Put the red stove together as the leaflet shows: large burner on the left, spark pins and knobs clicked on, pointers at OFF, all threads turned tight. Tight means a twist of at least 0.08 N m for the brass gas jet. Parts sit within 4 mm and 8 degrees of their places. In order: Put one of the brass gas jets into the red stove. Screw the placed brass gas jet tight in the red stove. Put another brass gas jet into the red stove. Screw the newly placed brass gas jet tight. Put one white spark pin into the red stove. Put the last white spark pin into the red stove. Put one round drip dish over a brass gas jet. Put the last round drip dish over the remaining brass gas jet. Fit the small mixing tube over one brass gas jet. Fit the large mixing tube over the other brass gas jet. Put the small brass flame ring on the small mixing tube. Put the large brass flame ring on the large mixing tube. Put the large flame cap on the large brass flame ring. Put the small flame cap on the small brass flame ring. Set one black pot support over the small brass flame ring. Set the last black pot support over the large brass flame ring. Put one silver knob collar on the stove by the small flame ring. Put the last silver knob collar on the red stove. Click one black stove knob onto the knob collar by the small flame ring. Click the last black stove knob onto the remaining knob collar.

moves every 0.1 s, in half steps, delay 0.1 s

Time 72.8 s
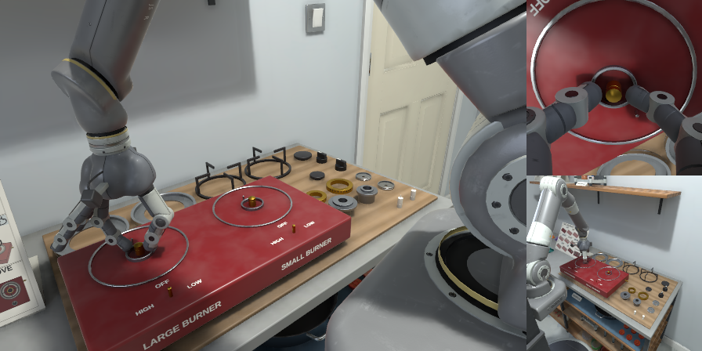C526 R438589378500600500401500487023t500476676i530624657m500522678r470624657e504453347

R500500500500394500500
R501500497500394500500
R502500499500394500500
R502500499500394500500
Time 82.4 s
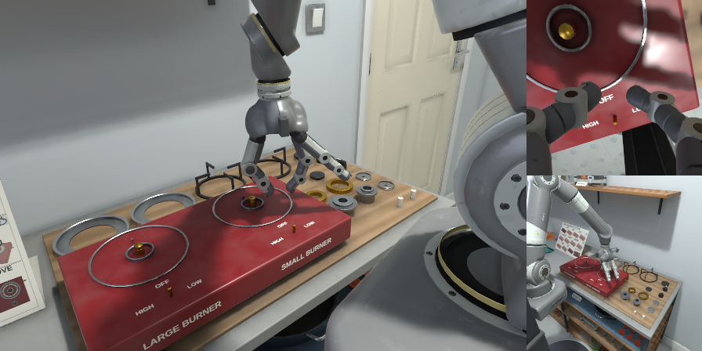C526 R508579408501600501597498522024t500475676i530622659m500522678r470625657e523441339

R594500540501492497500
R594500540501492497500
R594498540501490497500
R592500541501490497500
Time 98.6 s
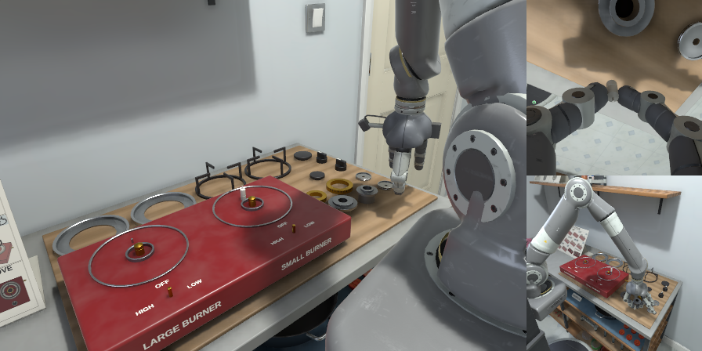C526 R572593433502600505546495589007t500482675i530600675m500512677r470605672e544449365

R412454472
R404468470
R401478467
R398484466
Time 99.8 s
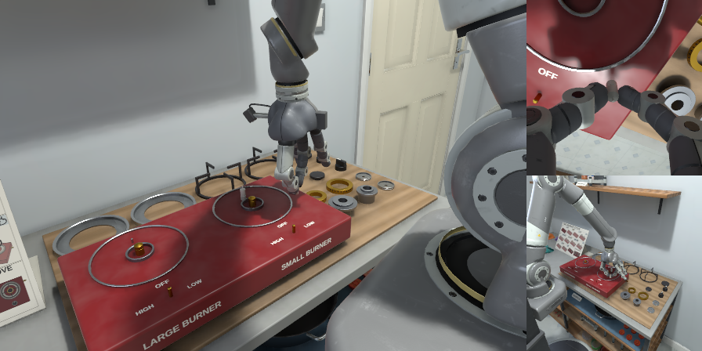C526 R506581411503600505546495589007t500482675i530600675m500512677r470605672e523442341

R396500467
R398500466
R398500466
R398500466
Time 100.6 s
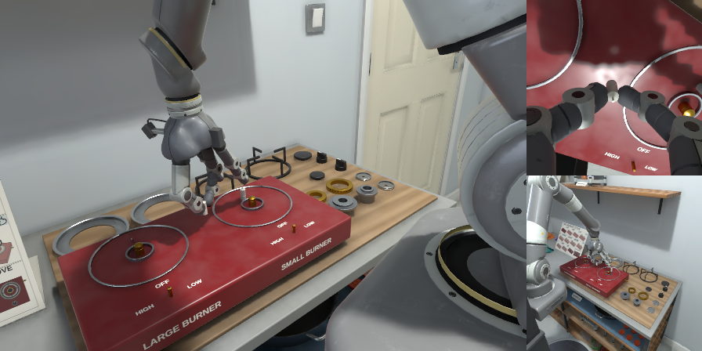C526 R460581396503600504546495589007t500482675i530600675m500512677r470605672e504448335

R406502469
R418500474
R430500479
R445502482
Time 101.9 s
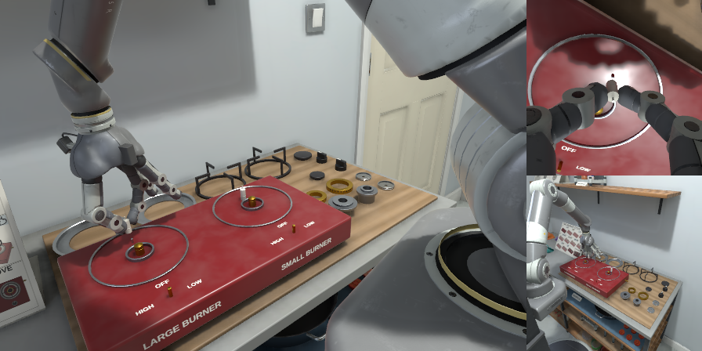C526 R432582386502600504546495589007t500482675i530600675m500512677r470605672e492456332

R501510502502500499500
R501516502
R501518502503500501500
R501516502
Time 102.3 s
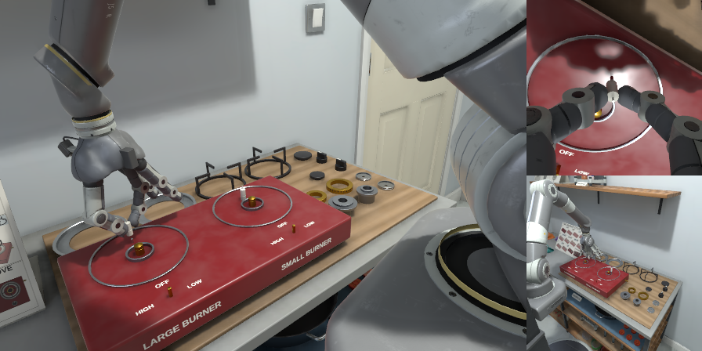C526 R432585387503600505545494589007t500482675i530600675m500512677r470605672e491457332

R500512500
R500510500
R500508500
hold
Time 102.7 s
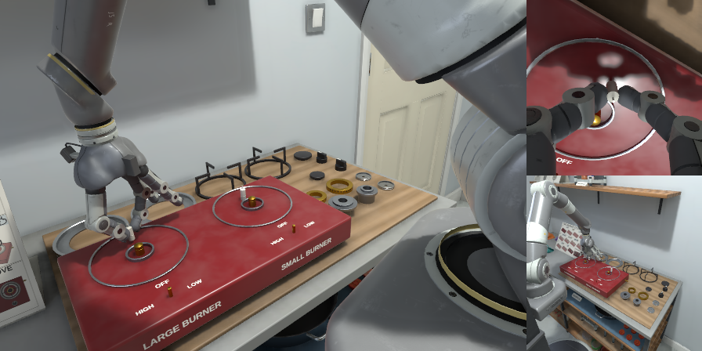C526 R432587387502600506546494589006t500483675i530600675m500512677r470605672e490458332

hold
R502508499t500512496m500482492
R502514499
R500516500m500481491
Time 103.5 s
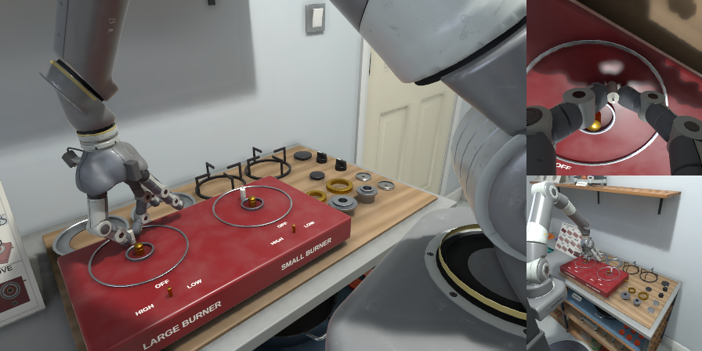C526 R432589387502600506546494589006t500483675i530600675m500512676r470605672e489459333

R500504500t500506498m500490496r500501499
R500498500t500499500m500499500r500501500
R500498500t500498500m500501500
R501496502t500497500m500502500r500502499
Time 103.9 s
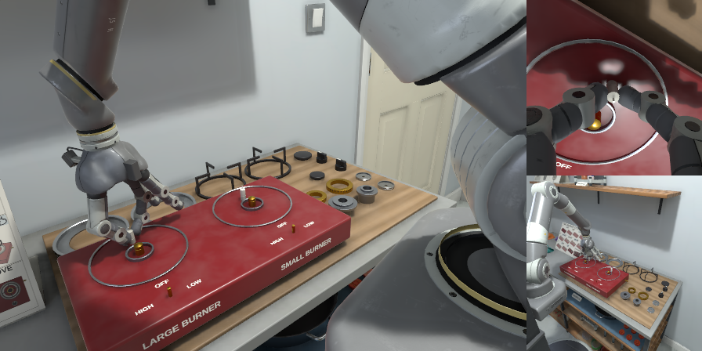C526 R432589387502600506546494589008t500482675i530600675m500513677r470604673e490459333

R500490500t500497500m500503500
R500486500t500495500i500507496m500506500r500506496
Ri500514491m500506500r500511492
Ri500518488m500506501r500513490
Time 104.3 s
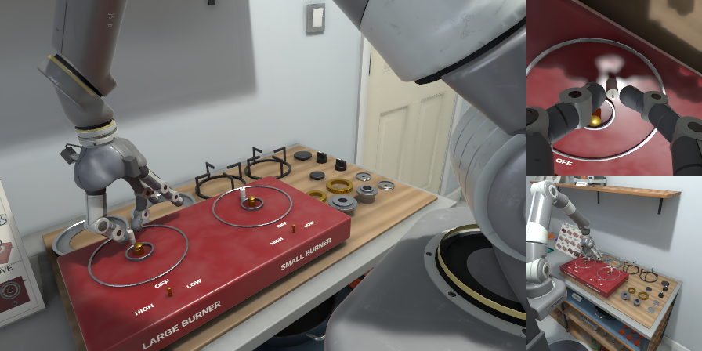C526 R432587387502600506546494589016t500478675i530603673m500517677r470608670e490458332

Ri500517488r500513490
Rt500499501i500512491r500509492
Rt500499501m500502501r500506495
Rt500485504m500515503r500502498
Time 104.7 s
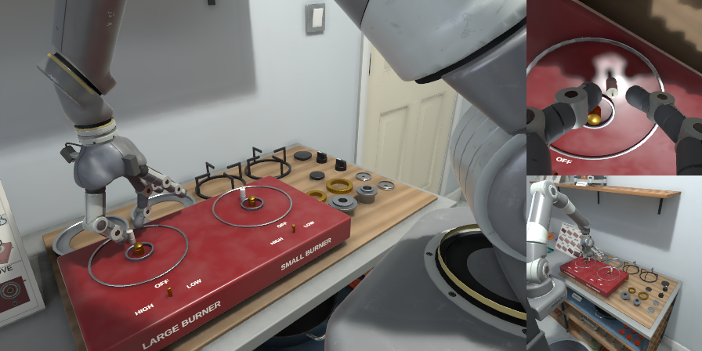C526 R432587387502600506546494589023t500475676i530621660m500522678r470622660e490458332

Rt500453504i500499500m500543503r500499500
Rt500426493i500497501m500576493
Rt500425483i500496501m500578483r500497501
Rt500442477m500552483r500497501
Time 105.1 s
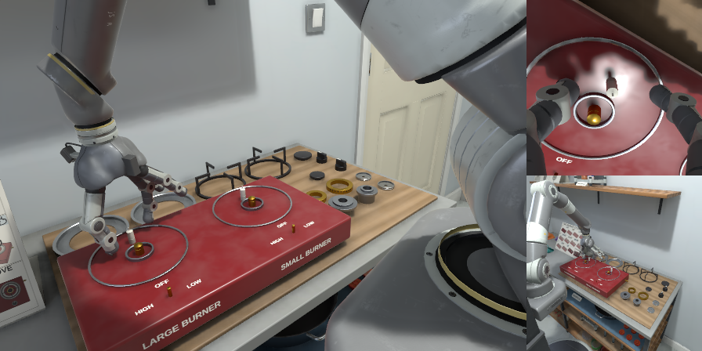C526 R432587387502600506546494589124t500428679i530620660m500575680r470621659e490458332

Rt500465480m500530483
Rr500499500
hold
hold
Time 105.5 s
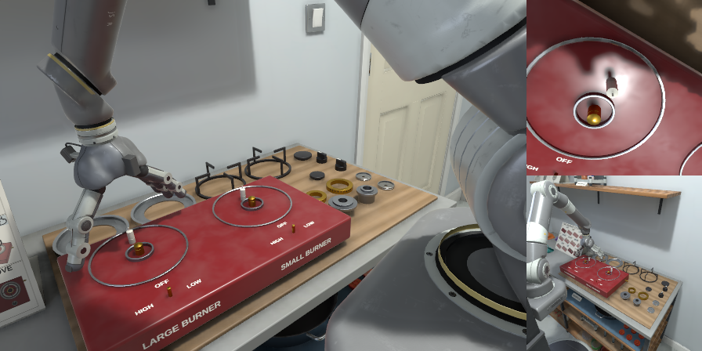C526 R432587387502600506546494589152t500384659i530618660m500616661r470618660e490458332

Rt500497497
R500498500
R500488500
R499476503500498500500t500504504i500495503m500495503r500495503
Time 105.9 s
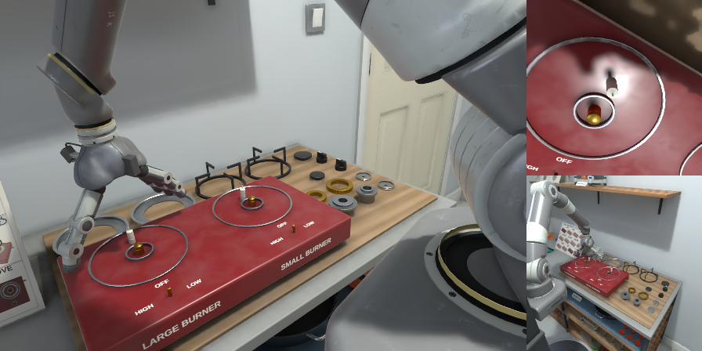C526 R432586387502600506546494589152t500381656i530618660m500617661r470618660e491457332

R486466512500488500500t500512510i500487508m500487508r500487508
R469464526498474501500t500512510i500487508m500487508r500487508
R455474538497456499500t500512510i500489508m500489508r500489508
R447484544497442499500t500504503m500495504r500494504
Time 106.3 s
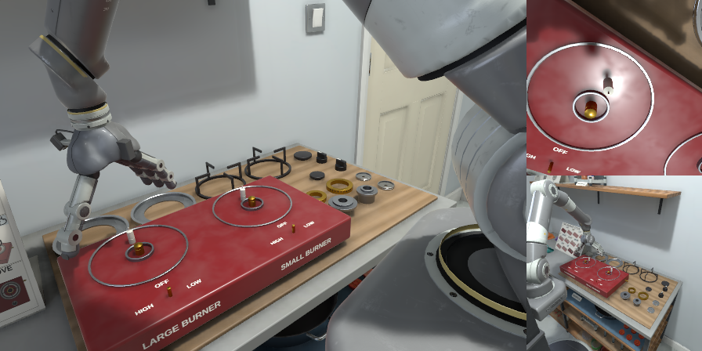C526 R427579391501600506532494595152t500390664i530607667m500606667r470607667e491458336

R447492544497436499500t500504503i500496503m500496503r500496503
R452496542498436501500i500498501m500499501r500498501
R455498538498436501500t500506504i500497501m500497501r500497502
R456498537498436501500t500499500i500499500m500499500r500501500
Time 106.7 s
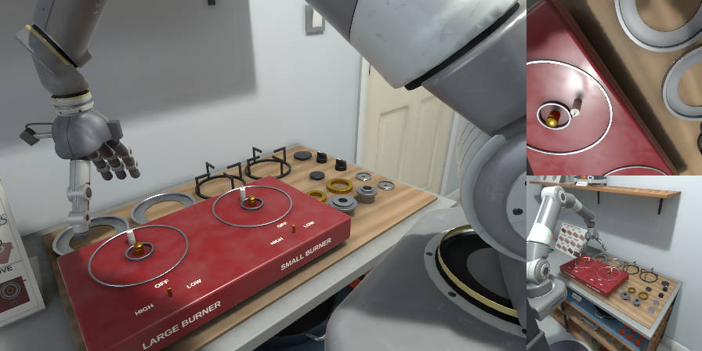C526 R415578400499600504483496599152t500394667i530602671m500603671r470603670e487467346

R456502537497436499500t500504502i500496502m500496502r500497501
R455504538497436499500t500501500i500501500m500501500r500500501
R451508540497436499500t500505503i500499501m500499501r500497502
R449512541500438500500t500509504i500497501m500497501r500495502
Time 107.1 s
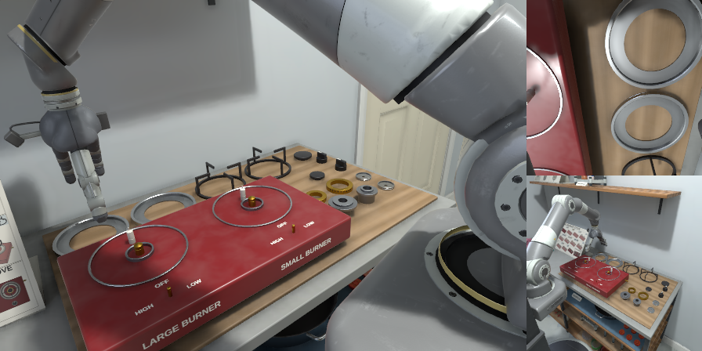C526 R405578409499600501438499578152t500397669i530601672m500601672r470601672e482480356

R451524540500448500500t500513507i500494503m500494503r500492504
R454536536500458500500t500497499i500501500m500501500r500502499
R466546530500470500500
R483556516500484500500i500504498m500504498
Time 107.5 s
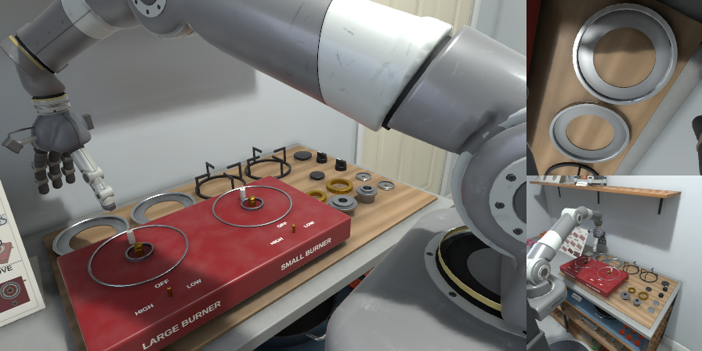C526 R395584417500600500413500550152t500403673i530599673m500598673r470598674e475501363

R494554506501494502500
R498544501
R500532500
R500518500
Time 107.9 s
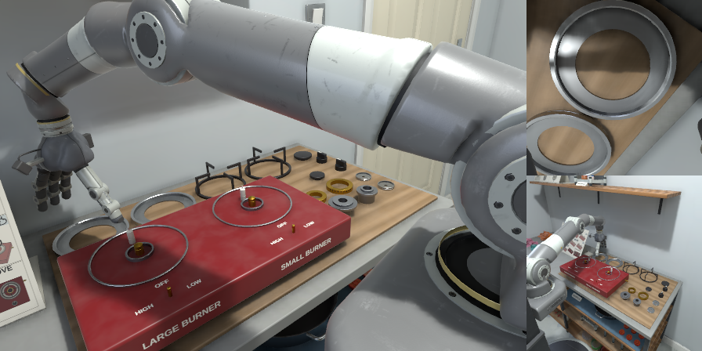C526 R394595418500600500411500545152t500397670i530601672m500601672r470601672e474507364

R500508500
R500502500
hold
hold
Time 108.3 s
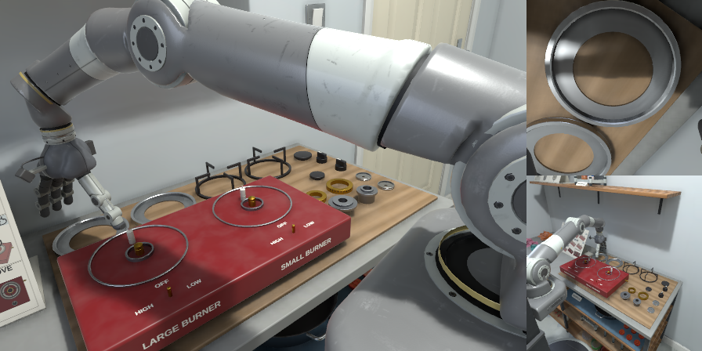C526 R394597418500600500411500545152t500397670i530601671m500601671r470601672e474507364

R500508500
R501520502
R503536501
R503544501
R500540500
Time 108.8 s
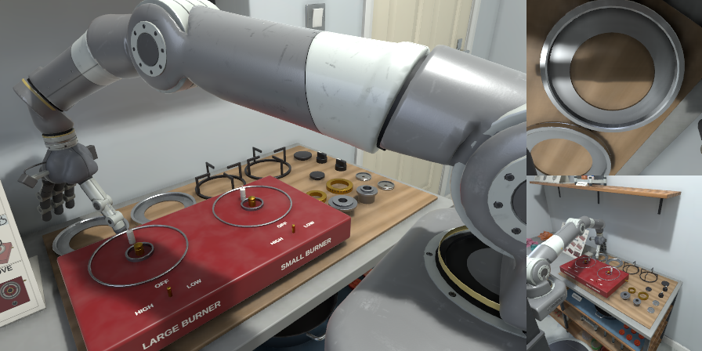C526 R394603418500600500411500546152t500397670i530601671m500601671r470601672e474510365

R500530500t500506503i500497502m500497502r500495503
R500518500i500496503m500496503r500494503
R500508500t500505503i500496503m500496503r500495503
Rt500499499i500499500m500499500r500501500
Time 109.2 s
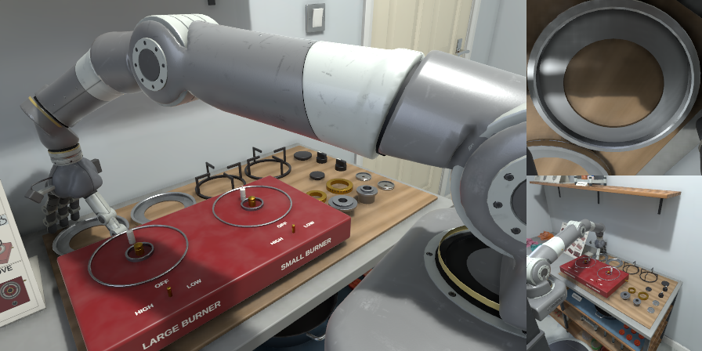C526 R394609418500600500411500545152t500401672i530599673m500599673r470597674e473513365

R500500500t500502501i500499500m500499500r500499501
Rt500501501i500498501m500498501
Rt500503501r500497501
Rt500500501i500499501m500499501r500496502
Rt500508503i500492504m500491504r500489503
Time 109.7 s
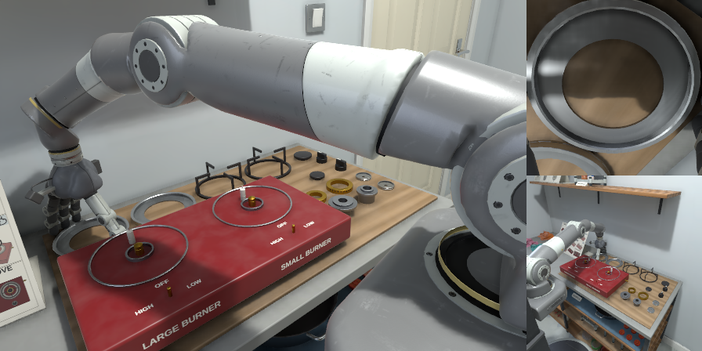C526 R394609418500600500411500545152t500403673i530596675m500596675r470595675e473513365

Rt500509503i500489504m500489504
Rt500506503i500489503m500490503
Rt500499500i500503499m500497502r500498501
Rt500503502i500505499m500494503r500497502
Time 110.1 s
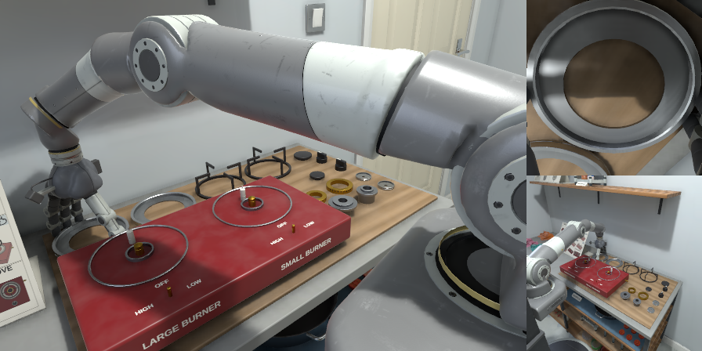C526 R394609418500600500411500546152t500406675i530587678m500589677r470586678e473513365

Rt500511504i500503499m500492503r500495502
Rt500513505i500495502m500491503r500494502
Rt500516506i500490504m500487502r500491501
Rm500485503r500491501
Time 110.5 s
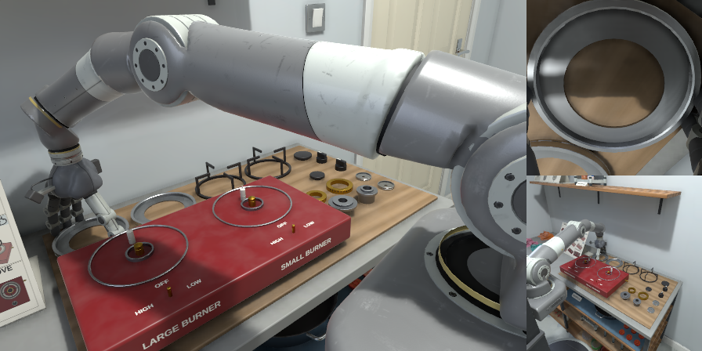C526 R394609418500600500411500546152t500409676i530588678m500589678r470584679e473513365

Rt500515506
Rt500516506i500497502
R500500500
R500492500
R500476500
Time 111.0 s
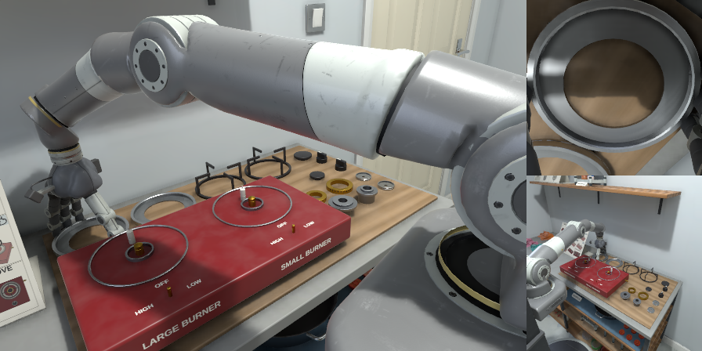C526 R394608418500600500411500546152t500408676i530586680m500588677r470583678e473512365

R502456499
R506436494
R514418488i500499500
R526412477
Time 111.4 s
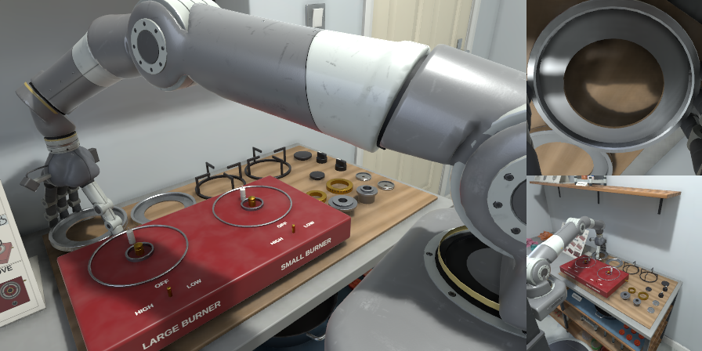C526 R395598417500600500411499545152t500408676i530585680m500588677r470583678e476501364

R541418462
R553434451
R563452444
R569468438
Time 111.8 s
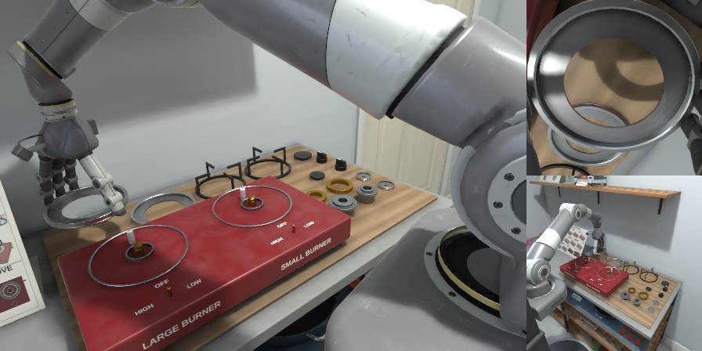C526 R405581409499600501411499546152t500408676i530586680m500588677r470583678e485476357

R572482432
R577494427
R576498430t500515505m500485504r500492502
R572500436
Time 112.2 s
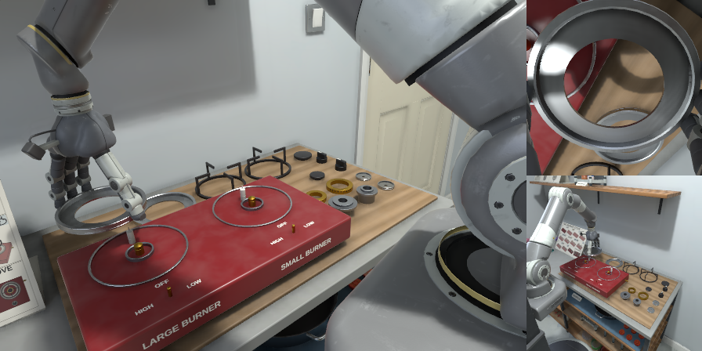C526 R421578393499600501411499546152t500408676i530586680m500588677r470583678e497458348

R563502444
R552502454
R540502465
R529502473
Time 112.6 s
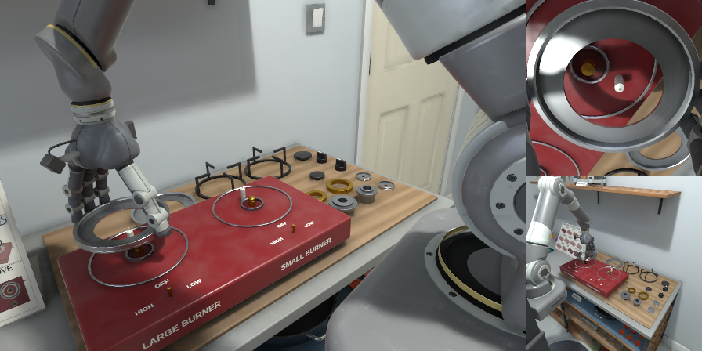C526 R434578382499600501411499546152t500408676i530586680m500588677r470583678e505450341

R518502483
R509502491
hold
R500500500
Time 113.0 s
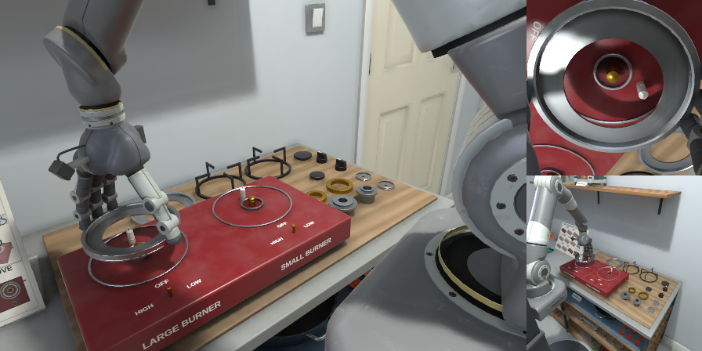C526 R438579378500600501411499546152t500408676i530586680m500588677r470583678e506449340

Ri500500499m500484504
hold
R500502500
R501508502499500498500
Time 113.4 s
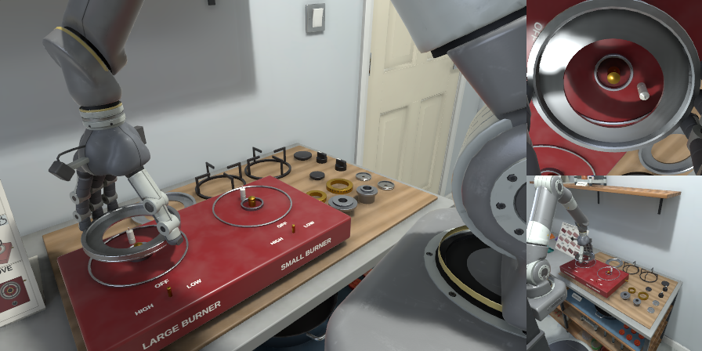C526 R438579378500600500411500546152t500408676i530586679m500588677r470583678e506449340

R501514502i500496502
R499520503497500499500
R501524502497500499500
R501524502499500498500
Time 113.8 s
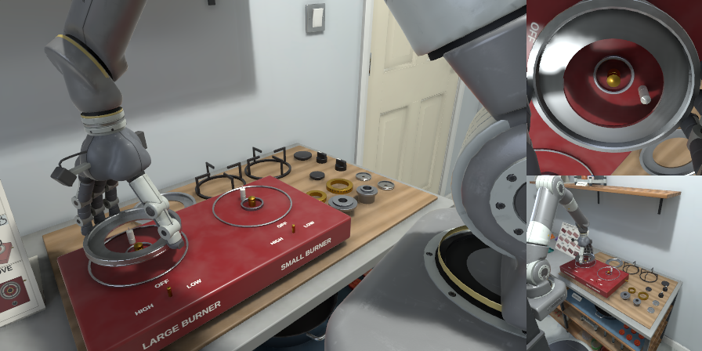C526 R438583379501600499411501546152t500408676i530585680m500588677r470583678e504452343

R500522500
R500522500
R500520500
R500516500
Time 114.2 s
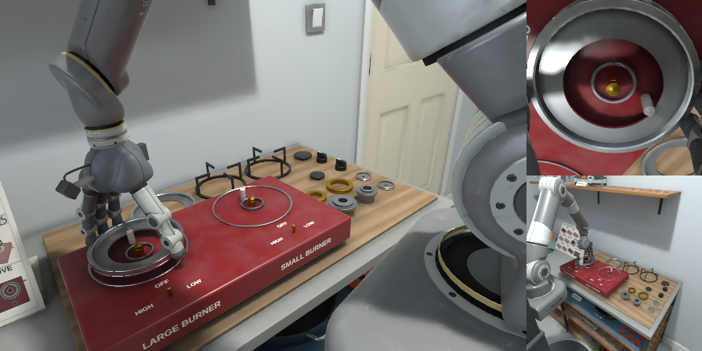C526 R438588379502600499411502545152t500408676i530585680m500588677r470582678e501454344

R500512500
R502508499
hold
hold
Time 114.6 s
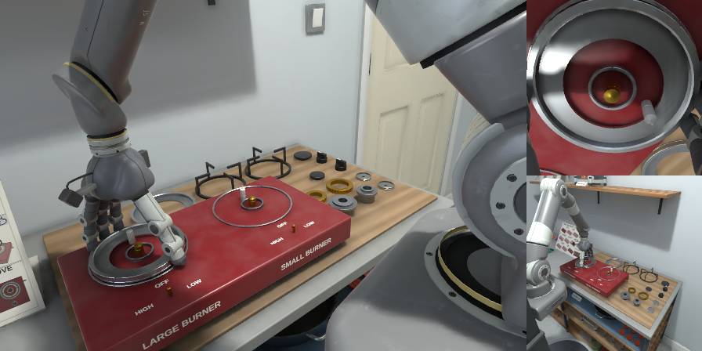C526 R437590379501600499411501546152t500408676i530585680m500588677r470583678e501454344

hold
Rt500513505i500497501m500485504r500493502
Rt500506502i500499500m500493502r500497501
R501498502t500499500i500501500m500501500r500501500
R500496500t500498499i500502500m500502500r500502500
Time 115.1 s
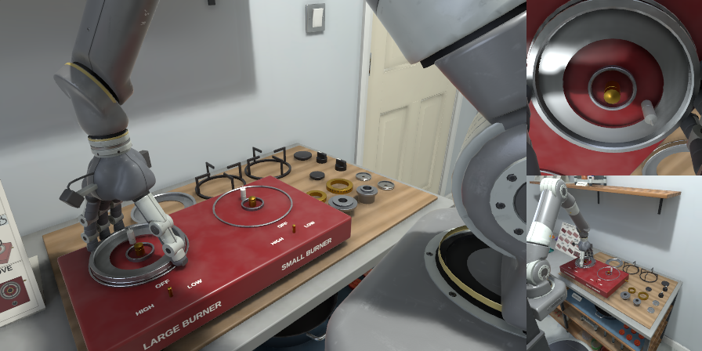C526 R438590379501600499411501545152t500407676i530586680m500588677r470583678e501454344

R500486500t500497499i500503499m500503500r500503500
R498476505t500496498i500504498m500504500r500504500
R496476527500502500500t500489493i500513492m500512494r500516494
R493484551500504500500t500492494i500512493r500515493
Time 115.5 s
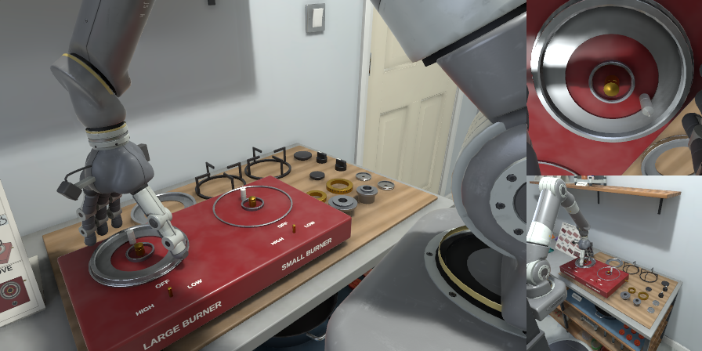C526 R437586381501600499411501546152t500403674i530591678m500594676r470589677e502453344

R491490575500506500500i500510494m500508495r500512494
R489494590500506500500t500497498i500505497
R488496595500508500500
R488498595501510502500
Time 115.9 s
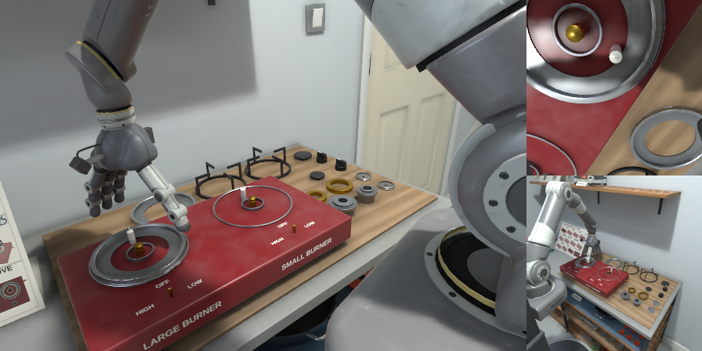C526 R435584400501600499414502550152t500396669i530601672m500602671r470601672e500459353

R488500595501510502500i500501500
R489502594501510502500
R489504594503510501500
R489508594503510501500
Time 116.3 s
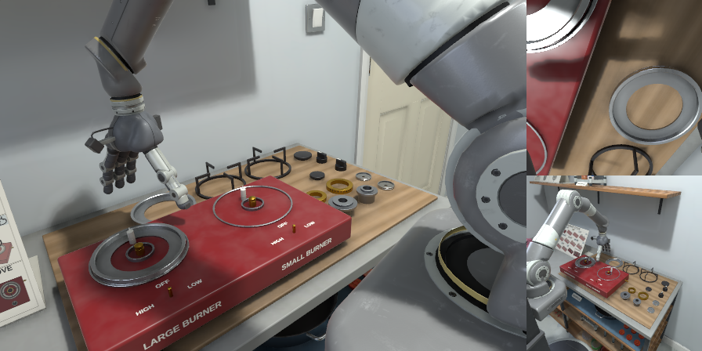C526 R432585421501600499418501557152t500396669i530602671m500602671r470601671e496469363

R487516591502510504500
R489522585502508504500
R492528570503506501500
R492534552
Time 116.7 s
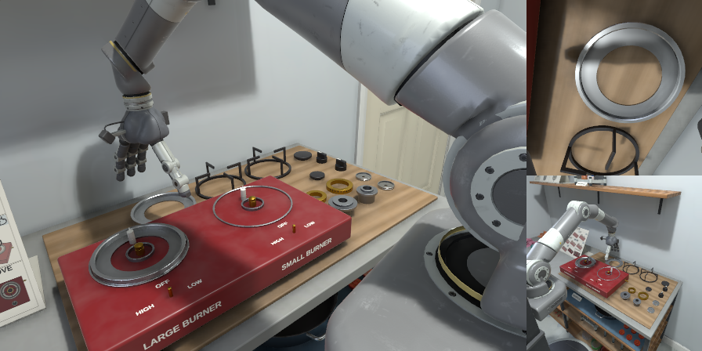C526 R430589440500600500422501562152t500396669i530602671m500602671r470601671e493484373

R495536532
R499532519501502502500
R499522507
R498514501
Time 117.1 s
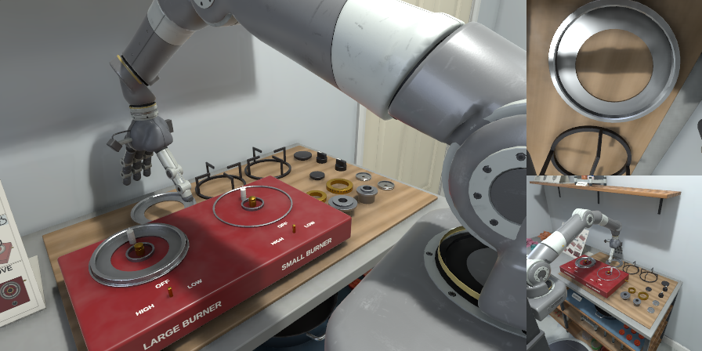C526 R429596445500600500422500563152t500396669i530602672m500602671r470601671e491492377

hold
hold
hold
hold
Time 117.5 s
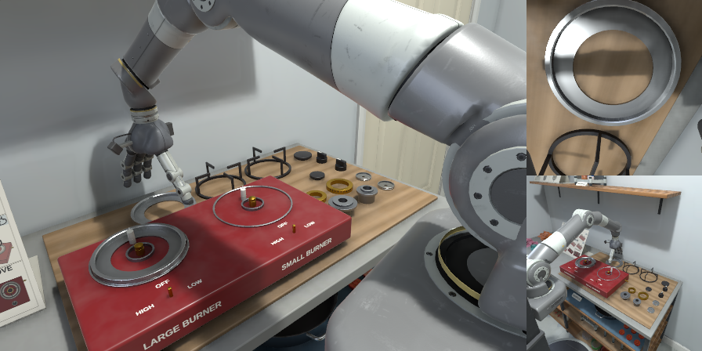C526 R429597445500600500422500563152t500396669i530602672m500602671r470601671e491492377

R500510500
R502522499
R501536497
R499544498
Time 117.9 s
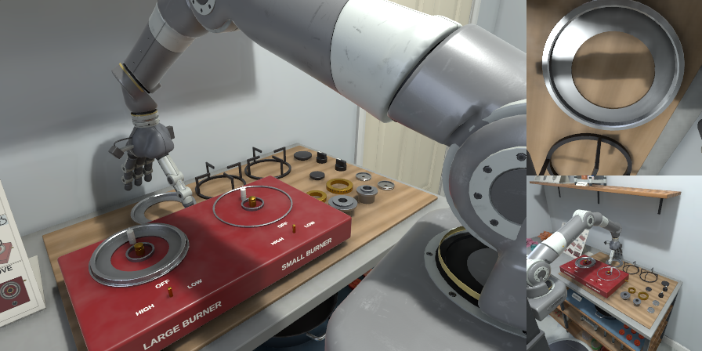C526 R429602445500600500422500563152t500396669i530602672m500602671r470601671e491494377

R500540500
R500530500t500505503i500495503m500497502r500498502
R500518500t500506504i500494504m500496503r500497503
R500508500r500496503
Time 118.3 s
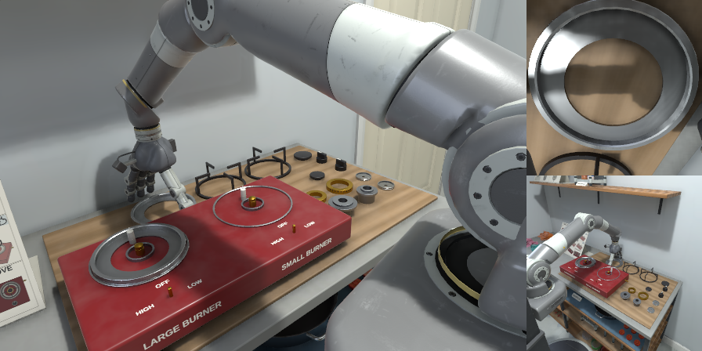C526 R429609444500600500422500563152t500399671i530599673m500600672r470600673e490498378

R500502500m500496503r500495503
Rt500503502i500498501m500498501
R500500500t500501500i500499500m500498501r500498501
Rt500508503i500494503m500492504r500492503
Rt500511503i500489503m500489504r500489503
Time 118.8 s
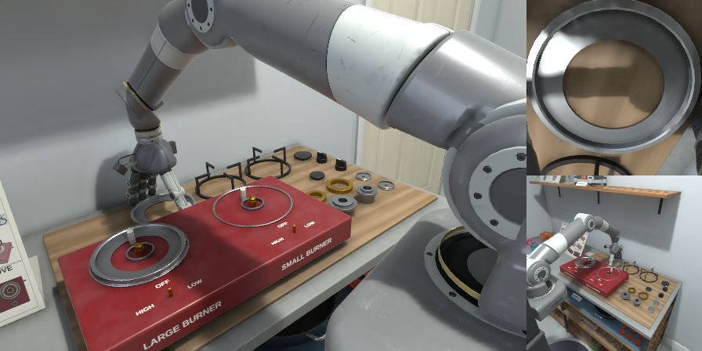C526 R429609444500600500422500563152t500403673i530595676m500596675r470596675e490498378

Rt500508502i500495502m500494502r500494502
Rt500499500i500501499m500502499r500502499
Rt500504503i500503500m500498501r500503500
Rt500510505i500498501m500494503r500498502
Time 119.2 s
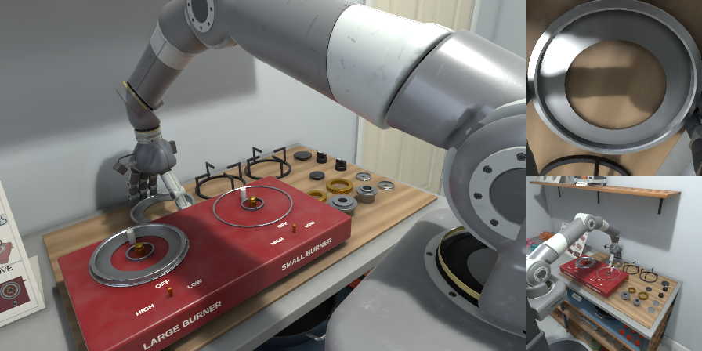C526 R429609444500600500422500563152t500408675i530590677m500593676r470590677e490498378

Rt500519506i500488504m500487505r500488504
hold
Rm500486504r500491502
Rr500494502
Rm500487504
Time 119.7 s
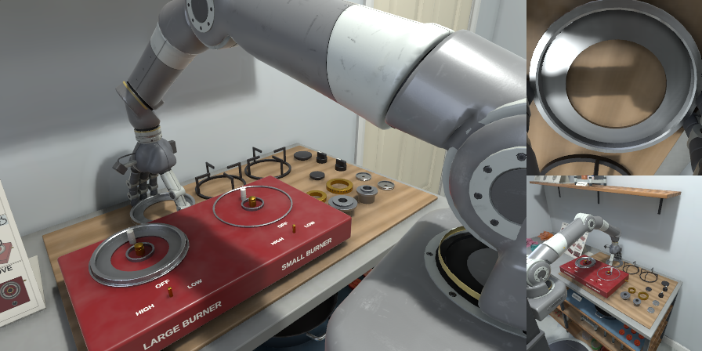C526 R429609445500600500422500563152t500410676i530587679m500591677r470586679e490498378

R500498500
R500492500
R502478499
R502458499
R507438496
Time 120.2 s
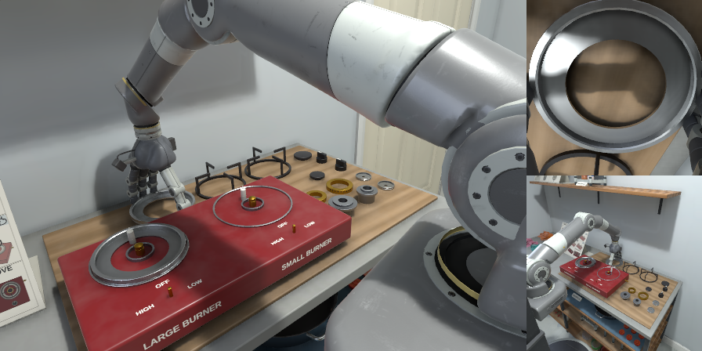C526 R429604444500600500422500563152t500410676i530587679m500591677r470586679e490495377

R514424492
R529418487500502500500
R547420477
R563432469499502498500
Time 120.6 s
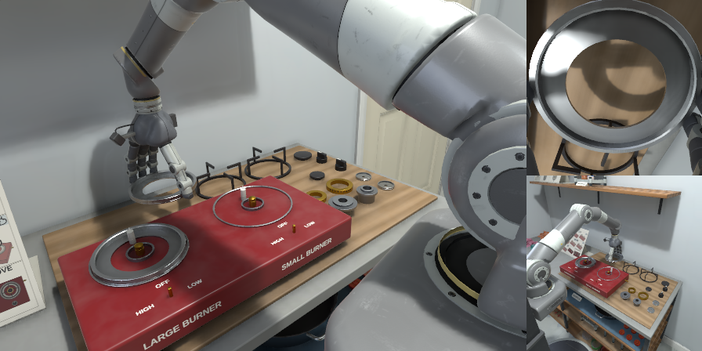C526 R436587441499600501423499564152t500410676i530587679m500591677r470586679e496479372

R573448463499504498500
R583466460499506498500
R588480457499506498500
R590490456497504499500
